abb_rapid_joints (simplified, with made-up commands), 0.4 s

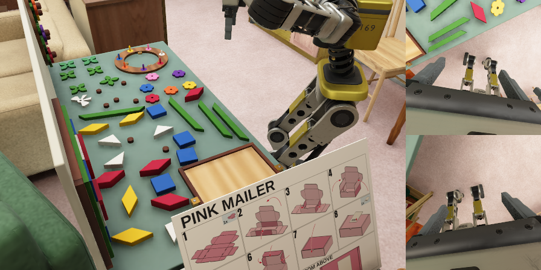R joints 101 46 -82 129 -74 97 -95, 311 -140 234, 0 0 -100, 0 -100 0, 110. L joints 117 43 -93 112 -66 97 -111, 373 151 291, 0 0 -100, 0 -100 0, 110. Torso joints 402. Base. Camera 263 1207 731, 14 -74 -65, -98 -19 0
T_ROB_R: MoveAbsJ [100.6,45.9,-81.6,129.2,-74.1,97.5,-95.0], v10, fine, tool0;
T_ROB_R: g_MoveTo 110.0;
T_ROB_L: MoveAbsJ [116.6,43.3,-93.3,111.8,-66.4,96.6,-110.6], v10, fine, tool0;
T_ROB_L: g_MoveTo 110.0;
Set_torso [402.2];
Set_base [0.0,0.0,0.0];

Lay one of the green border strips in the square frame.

T_ROB_R: MoveAbsJ [100.6,45.8,-81.7,129.1,-74.1,97.5,-95.1], v200, fine, tool0;
T_ROB_L: MoveAbsJ [116.5,43.3,-93.4,111.7,-66.5,96.6,-110.7], v150, fine, tool0;
Set_base [54.5,1.6,3.1];
